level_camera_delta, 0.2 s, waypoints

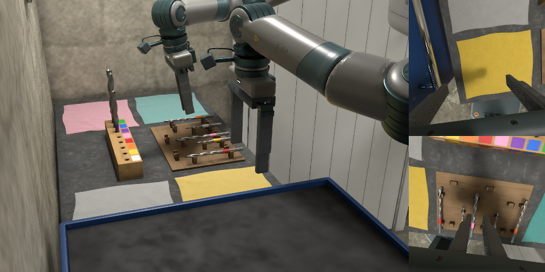R -49 458 1208, 16 99 4, -29 0 96, 24. L 87 423 862, 0 100 0, -29 0 96, 128. Camera 1378, 0 41 91, 100 1 0

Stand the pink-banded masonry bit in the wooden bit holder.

R524526500506500481500 L500500500
